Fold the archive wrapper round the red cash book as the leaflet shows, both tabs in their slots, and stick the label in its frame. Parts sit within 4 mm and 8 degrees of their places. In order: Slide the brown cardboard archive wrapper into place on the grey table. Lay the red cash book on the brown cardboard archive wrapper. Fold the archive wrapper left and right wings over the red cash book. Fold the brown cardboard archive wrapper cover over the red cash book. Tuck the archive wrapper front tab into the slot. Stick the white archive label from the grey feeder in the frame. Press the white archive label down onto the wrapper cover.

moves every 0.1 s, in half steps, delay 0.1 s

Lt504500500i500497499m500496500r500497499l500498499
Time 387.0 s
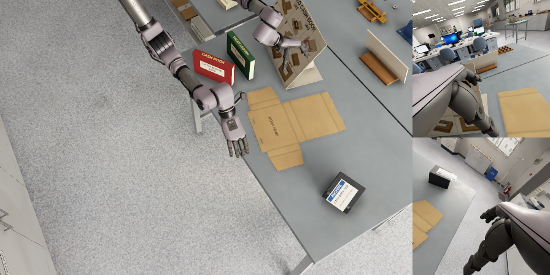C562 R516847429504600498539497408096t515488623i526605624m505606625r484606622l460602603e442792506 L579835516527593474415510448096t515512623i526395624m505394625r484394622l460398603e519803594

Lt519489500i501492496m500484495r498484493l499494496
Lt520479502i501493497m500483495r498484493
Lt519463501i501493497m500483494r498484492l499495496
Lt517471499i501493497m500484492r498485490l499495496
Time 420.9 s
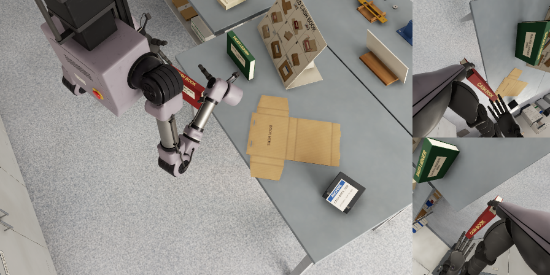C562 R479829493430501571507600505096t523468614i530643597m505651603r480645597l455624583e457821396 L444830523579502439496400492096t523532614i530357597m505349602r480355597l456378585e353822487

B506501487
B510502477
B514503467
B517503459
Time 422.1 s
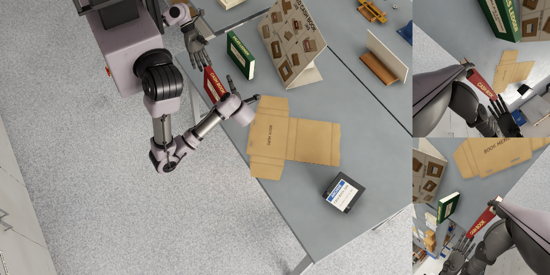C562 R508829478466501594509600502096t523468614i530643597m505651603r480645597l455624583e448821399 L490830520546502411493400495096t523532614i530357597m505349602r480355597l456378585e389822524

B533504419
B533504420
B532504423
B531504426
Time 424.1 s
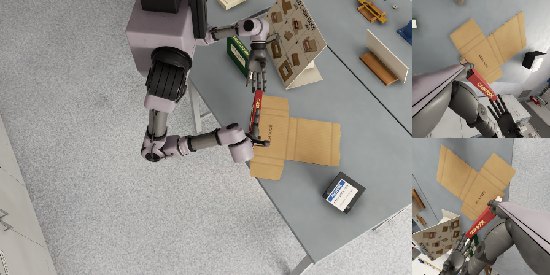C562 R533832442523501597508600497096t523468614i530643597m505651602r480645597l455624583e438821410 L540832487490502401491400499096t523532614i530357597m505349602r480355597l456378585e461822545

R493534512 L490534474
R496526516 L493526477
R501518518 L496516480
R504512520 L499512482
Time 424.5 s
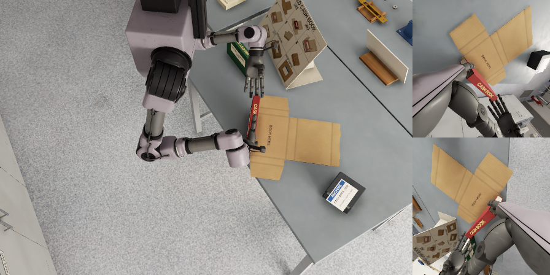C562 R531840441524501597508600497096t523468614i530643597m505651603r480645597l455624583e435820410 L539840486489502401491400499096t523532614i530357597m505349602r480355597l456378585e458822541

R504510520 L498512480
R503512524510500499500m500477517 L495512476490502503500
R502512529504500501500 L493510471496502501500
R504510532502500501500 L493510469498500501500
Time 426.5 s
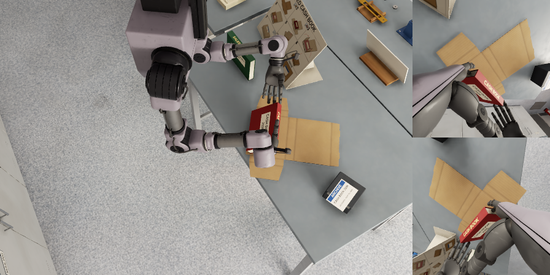C562 R553851439523514596502599485096t523468614i530643597m505645608r480645597l455624583e460824420 L560851480488515402494401486096t523532614i530357597m505355608r480355597l456378585e479824526

R541542510513502502500 L535540477487498506500
R535542510513502502500 L531542478487498506500
R529542512 L525542480
R523538514513500500500 L517538480489498504500
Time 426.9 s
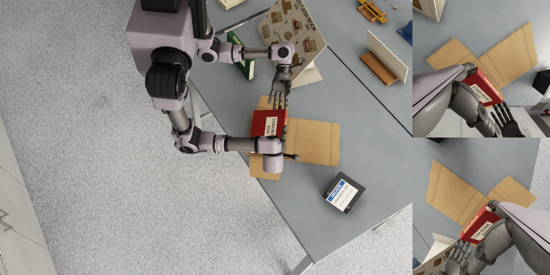C562 R560861437523514596499599486096t523468614i530643597m505647607r480645597l455624583e469824419 L568861479488514402496401486096t523532614i530357597m505354607r480355597l456378585e488823526

R519534515 L511534480489498504500
R515528514513502500500 L509528481
R511520515 L505520482
R507510517 L501510483
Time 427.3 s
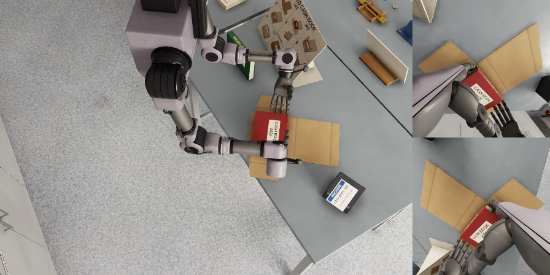C562 R563868437522514596497599486096t523468614i530643597m505646607r480645597l455624583e474823418 L570868478488514402497401486096t523532614i530357597m505354607r480355597l456378585e493823526

hold
L499500482486500502500
hold
hold
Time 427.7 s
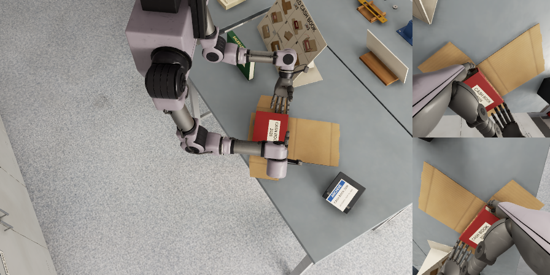C562 R563869436523515596496599485096t523468614i530643597m505644609r480645597l455624583e474823418 L571869479488515402498401485096t523532614i530357597m505357610r480355597l456378585e494822525

R500496500 L500496500
R498496480 L504496520
R496496466 L509496535
R497494461m500488507 L510494539m500512506
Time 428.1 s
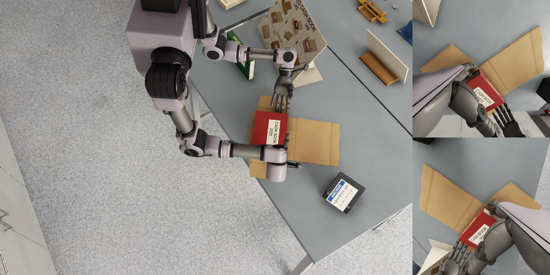C562 R563869433523512597497599488096t523468614i530643597m505634617r480645597l455624583e474823415 L571869482488512401499401488096t523532614i530357597m505367617r480355597l456378585e494823528

R496498472m500494503 L506496527m500506502
Lm500502501
hold
hold
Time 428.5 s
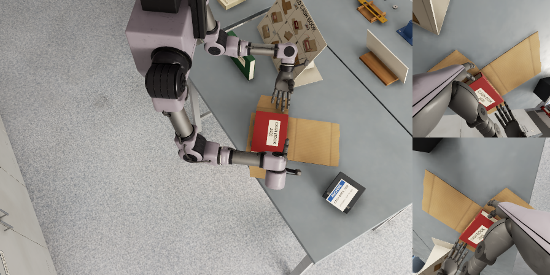C562 R562868429523509597498600492096t523468614i530643597m505624622r480645597l455624583e473822409 L572868487488509401499400491096t523532614i530357597m505376622r480355597l456378585e495822535

R530510482486506496500t492519509i499489512m500484504r502478518l502491510 L536510508510494493500t492480510i499511512m500516504r502523518l502508509
R560520465474512491500i496462528r503468522l505478520 L569520514522488483500i496538528r503532523l505522519
R579518459470514490500m500486502r503473517 L588518513527486479500t494484507m500514502l504518516
R579516463468516491500r502483508 L586516507526486482500r502517508
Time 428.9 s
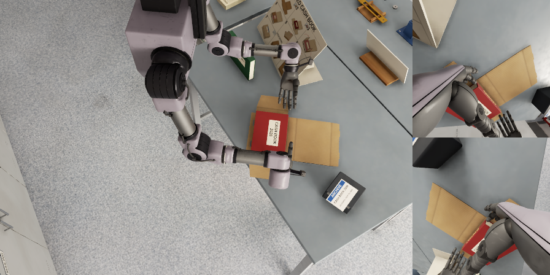C562 R573872423530521593502597477096t516486622i527614621m505609626r483616618l460605601e480821411 L585872489496522402490403479096t516513623i527386621m505391625r483383619l460395601e501821531

R581508479471518494500r501490504 L585510491523482485500r501510503
R587498496477520494500 L582500475519480488500
R590498506484520495500 L581498465515480489500
R584502508488520493500r500499500 L575502464512482490500
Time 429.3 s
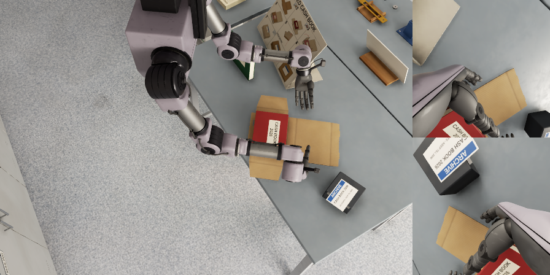C562 R589873420541533585503593462096t516488623i526605624m505607625r484607622l460602603e489819415 L601873486509533406485407466096t515512623i526395624m505393625r484393622l460398603e509818525

R578510508490518495500 L569510466507482489500
R571518506494516494500 L566518469503484491500
R569520506496516493500 L564522470502484493500
R566520505496514493500 L558520472502484493500
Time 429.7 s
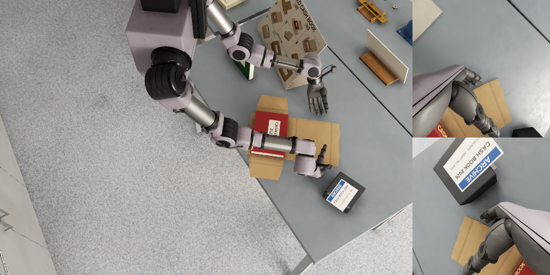C562 R605876421553536577502590457096t516488623i526605625m505607625r484606622l460602603e502812419 L616876479522536409483410460096t515512623i526395624m505393625r484393622l460398603e521811517

R545520505497510497500 L538522480
R518520505 L516520491
L501514498
R501504502 L498506499500498500500
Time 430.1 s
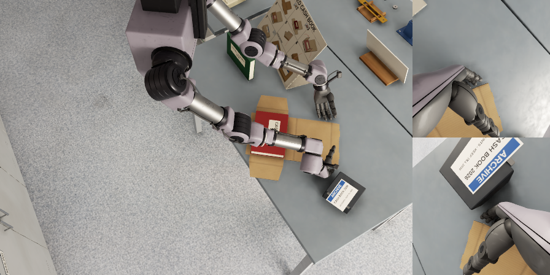C562 R614880422558535574502590456096t516488623i526605625m505607625r484604622l460602603e514805420 L624880476528536411482411459096t515512623i526395624m505393625r484396622l460398603e532802513

hold
Rr500503499 Lr500495499
R499502502r500504499
R501502510 L495502489r499494498
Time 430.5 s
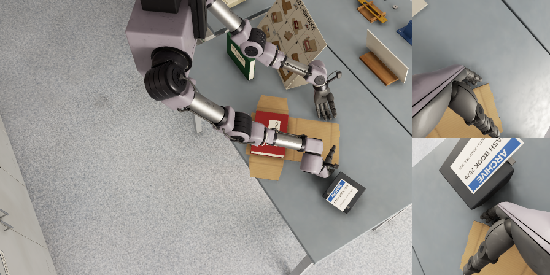C562 R614880422558536573501589455096t516488623i526605625m505607625r484604622l460602603e514804420 L624880476529536411483411458096t515512623i526395624m505393625r484397623l460398603e532801513

R502502520r500505499 L494502479r499493498
R501502525 L492502473
R501502525r499505499 L492502473r499493498
R501504525 L490504476
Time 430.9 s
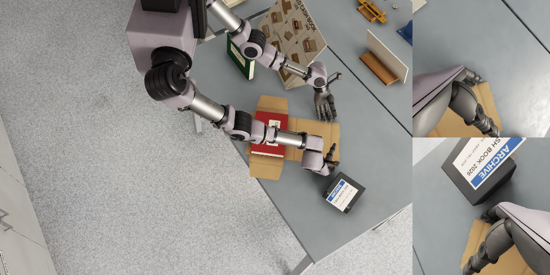C562 R614880424557537573501589454096t516488623i526605625m505607625r484606621l460602603e514804421 L624880473529537412483411457096t515512623i526395624m505393625r484394621l460398603e532801511

R498504521 L490506480
R495500518508500493500 L489500485489500497500r500498500
R491492513514500490500 L486490490484502495500r500498501
R486476509516498485500r500498501 L482476495481504491500r500501502
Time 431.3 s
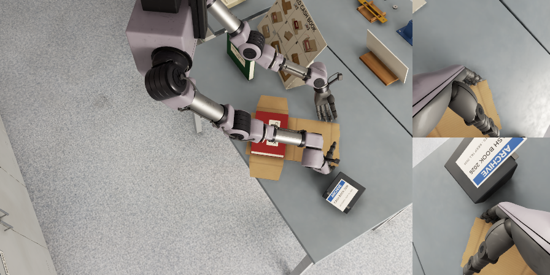C562 R615879425558537573503589454096t516488623i526605625m505607625r483612620l460602603e513805423 L623878472528536411481411458096t515512623i526395624m505393625r483388619l460398603e531802511

R478460505519496480500r501494502 L478462503476504489500r501506503
R475452501519494480500r501491503 L475454508475504487500r501508503
R478448503517494480500r501488504 L476450505477506486500r501509504
R476448505513496481500r501486505 L474450504481506487500r501511504
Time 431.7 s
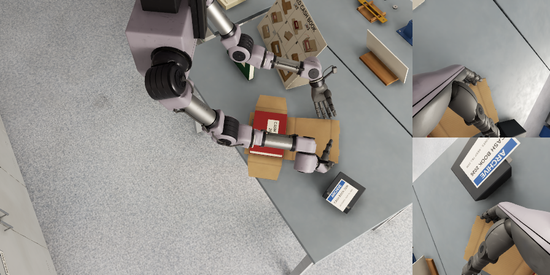C562 R610870424558522578515591462096t516487623i526605625m505607625r483616618l460602603e503812421 L619870474528523407472409470096t515512623i526395624m505393625r483383619l460398603e521811515

R473448506511496482500r502484505 L470450503483504486500r501513505
R469452509510496484500r502482505 L467454502484502488500r501514505
R466452512508498485500r502481505 L462454499486502490500r502516505
R465454517508498485500r502481505 L460456498489502491500r502516504
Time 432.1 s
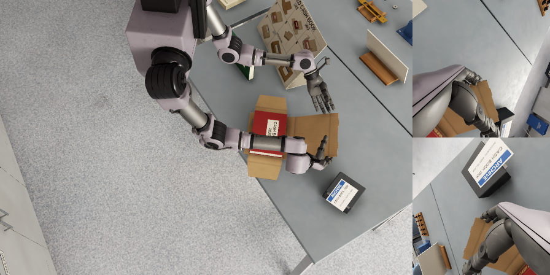C562 R604859424559513580527590465096t516487623i526605625m505607625r483614619l460602603e492818420 L614859477527513405462410477096t515512623i526395624m505393625r483386620l460398603e510817519

R464456517507498488500r502480505 L459458496491502490500r502517504
R464456517507500488500r502479505 L456458495491502490500r502518504
R464462519507500489500r502479505 L458462494489502493500r502519503
R476476518508498493500r502478505 L470476492r502520503
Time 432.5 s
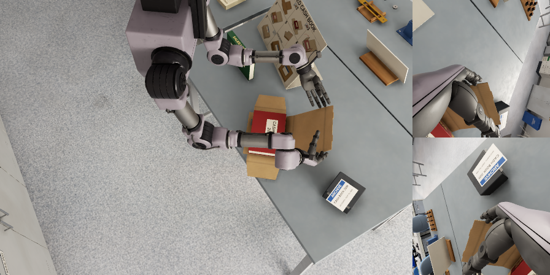C562 R596850425560510580534587464096t516488623i526605625m505604625r483611620l460602603e480822422 L606850478528510404455414478096t515512623i526395624m505395625r483389620l460398603e499821520

R498492513m500503500 L492494488m500497500r502521504
R528512508509500503500r502477504 L519514481492500507500r502521504
R546532507511500507500m500504500r502477504 L539534478493500511500m500496500r502521504
R556540504511500509500r502477504 L547542477492502515500r502522504
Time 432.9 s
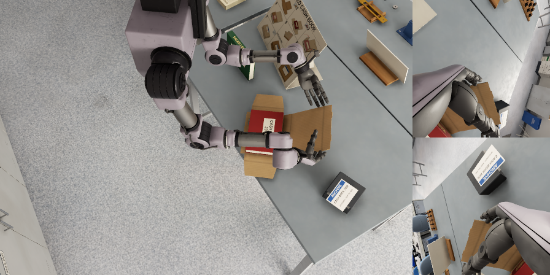C562 R596852425559511580533587464096t516488623i526605625m505605626r484609621l460602603e479822423 L606851479528511404456413478096t515512623i526395624m505395625r484390620l460398603e497821520

R552542505512500511500r502477504 L545542476492500515500
R542538508511500509500r502476504 L533540477493500512500r502522505
R533534511511500507500 L523534478493500511500r502523505
R523524514512500505500m500500499r502477504 L515526481492500509500
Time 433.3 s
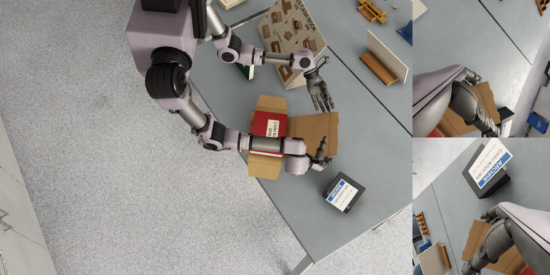C562 R605861423558514580526590465096t516488623i526605625m505608626r484606621l460602603e491818419 L615861477526514404463410477096t515512623i526395624m505393625r484393621l460398603e509817520

R517516516511500503500m500499500 L511518480492500507500m500501500r502521504
R510508512 L504508484
R507502508m500499500 L501504491
R504500505r502482503 L501502496m500501500r502517503
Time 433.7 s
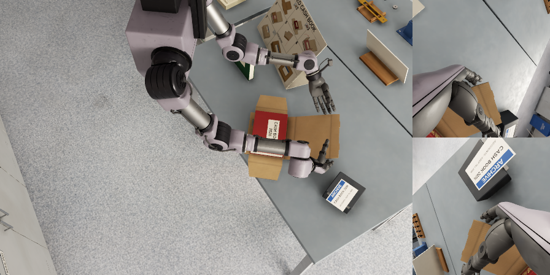C562 R607865422557515581524591466096t516488623i526605625m505607625r484602623l460602603e496816418 L617864478526515405465409476096t515512623i526395624m505393625r484398623l460398603e515815520

R502498499r501486502 L502500499490498503500r501514502
R495494489508500500500r501489502 L497494509492500502500r501509502
R481490481505500503500r501493501 L488490522495502504500
R452496481499496509500r500504500 L459496536505506509500r500496500
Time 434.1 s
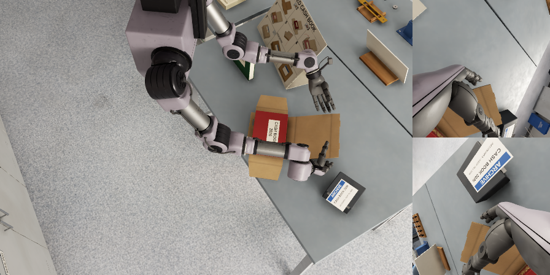C562 R606864420557513581524592468096t516488623i526605625m505606625r486589625l460602603e495816416 L617864480525513404466408478096t515512623i526395625m505394625r485410625l460398603e515815522

R421504489493490517500r499513498 L428504539513510515500r499488498
R406508493490488522500r499515497 L413510537515512516500r499486497
R406508495490486522500r499511497 L414508535515512516500r499489497
R409506497489486520500r499506498 L415506537517512516500
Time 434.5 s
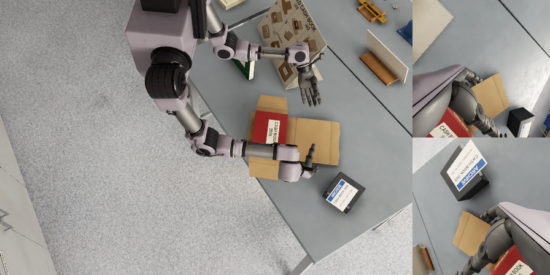C562 R589865417550525583514592464096t516488623i526605625m505606625r484602623l460602603e485820414 L602865488517525405474408471096t515512623i526395624m505394625r484398623l460398603e505819527

R409508497489486520500 L415508537517514516500
R410512494490486522500 L417512538517514516500
R415514490492486521500 L422514539516514518500
R420520485492486521500 L429520541516516518500
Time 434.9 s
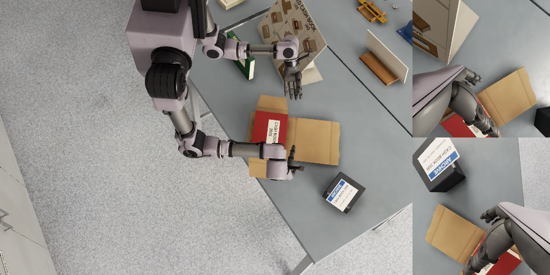C562 R569868416536539585503591458096t516488623i526605625m505606625r484606622l460602603e473823414 L583868497505539408482410461096t515512623i526395624m505394625r484394622l460398603e494823530

R421524480492484521500 L434524543515516516500
R425526479491484519500 L437526547514516517500
R431526481493484519500 L442524543513516515500
R457516488 L463516528509510510500
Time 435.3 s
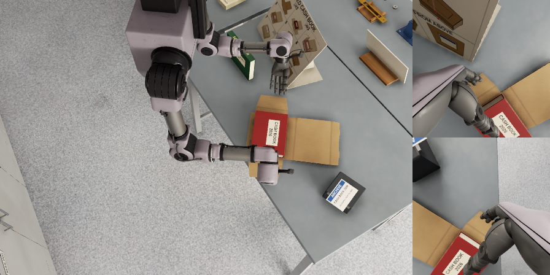C562 R551874412521548585494587452096t516488623i526605625m505606625r484606622l460602603e464823411 L568873506489548413489412453096t515512623i526395624m505394625r484394622l460398603e488824535

R488504495499496504500
hold
hold
R496520499 L497520503501502502500
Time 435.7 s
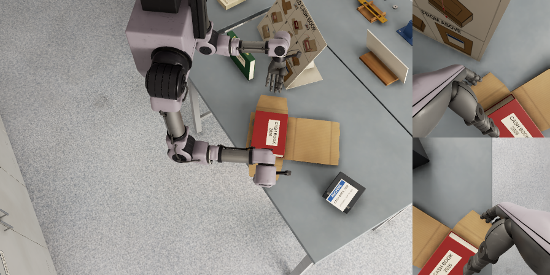C562 R547875411516550585492587451096t516488623i526605625m505606625r484606622l460602603e463823410 L565875509486550415490414451096t515512623i526395624m505394625r484394622l460398603e486824537

R493538498501500502500 L495538506
R494538500 L497538505501500502500
R499526502 L500526500
R502514508 L500512492
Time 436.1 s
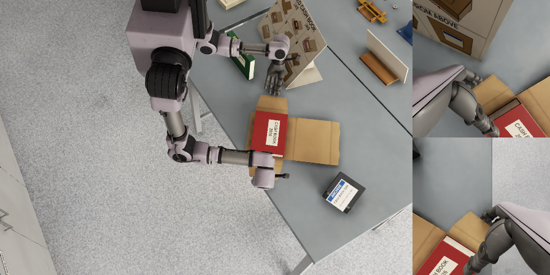C562 R546881411515549586492587451096t516488623i526605625m505606625r484606622l460602603e463823410 L564881509484550415491413451096t515512623i526395624m505394625r484394622l460398603e487824537

R503506516499502502500 L497504484
R503504522i500503499 L494504481i500498499
R501504523502500499500i500504499m500503500r500501500 L494504481i500497499m500498500
R500504521 L494504481496500501500
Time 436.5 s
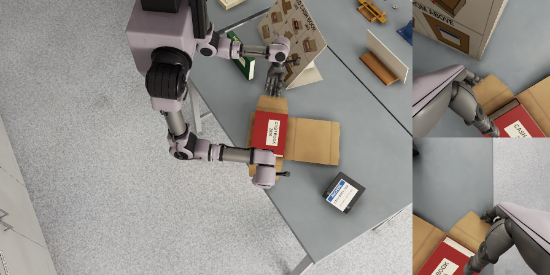C562 R547882412515552584490585449096t516488623i526604625m505606624r484606622l460602603e464823413 L564882508484552416490415449096t515512623i526396625m505394625r484394622l460398603e487824534

Ri500503499 Li500498499
R500500515m500500502 L494498487i500499500
R500492515 L494490487m500501502
R500482515i500499500m500498502 L495482489
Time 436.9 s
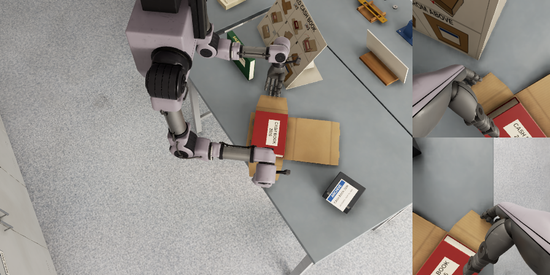C562 R547881413515553584491585448096t516487623i526607624m505610624r484607622l460602603e464824414 L564881507484553416490415448096t515512623i526394624m505389624r484394622l460398603e487824533

R500476515504500499500m500495502 L495476489496500501500m500507503
R501472516502500499500m500490503 L496472487500500500500m500510503
R501472518500500500500m500488503 L496474480502498499500m500512503
R503474524498500501500m500485503 L495476476502498499500m500514503
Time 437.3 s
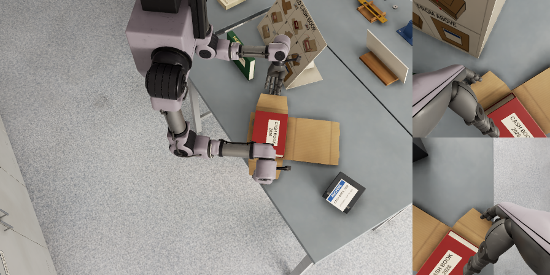C562 R547876415515554583491584447096t515487623i526605624m505616624r484607622l460602603e464824416 L564876505485554417490416447096t515512623i526394624m505385624r484394622l460398603e486824531

R504476528498502501500m500483503 L494476473502500499500m500516503
R506478532498502501500m500481504 L493478469502500499500m500519503
R505482530m500479504 L493482471m500520503
R504492511508500500500m500478504 L493490492490500503500m500522503
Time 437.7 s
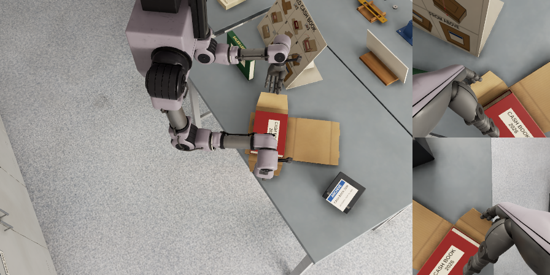C562 R548871418515559579489580442096t515487623i526606624m505615623r484607622l460602603e465824422 L563870502486560421489420442096t515512623i526394624m505385623r484394622l460398603e484824524

R504502486516500497500m500477503 L494502514485500505500m500521503
R508508472516500497500m500485502 L487506531484500503500
R514510464511500496500m500505499 L482504537486500502500m500494500
R520512464510500497500m500512499 L480502536486500502500m500487499
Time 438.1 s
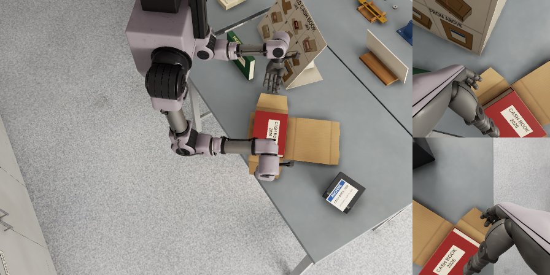C562 R549871415515553583490585448096t516488623i526606624m505592627r484607622l460602603e466824417 L561870506484553417490415448096t515512623i526394624m505408626r484394622l460398603e484824530

R520514469m500513498 L479502534488500502500m500488499
R513508481m500507499 L486502521
R505502494502500499500
hold
